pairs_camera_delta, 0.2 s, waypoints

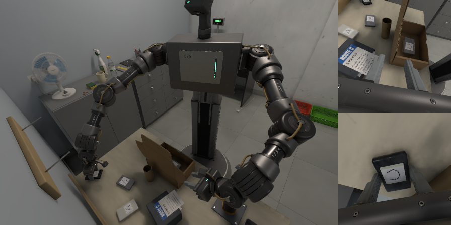R -438 357 939, -15 78 61, 3 62 -79, 57. L 91 278 670, -56 16 82, 66 -52 55, 40. Base. Camera 831, -10 -78 -62

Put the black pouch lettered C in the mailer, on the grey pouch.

R: position x=+11 y=-31 z=-13 grip=-3 | L: position x=+0 y=+0 z=+0 rotation rx=-0.1 ry=-0.2 rz=-0.1 | base forward=+0 left=+0 turn_left=+0.0
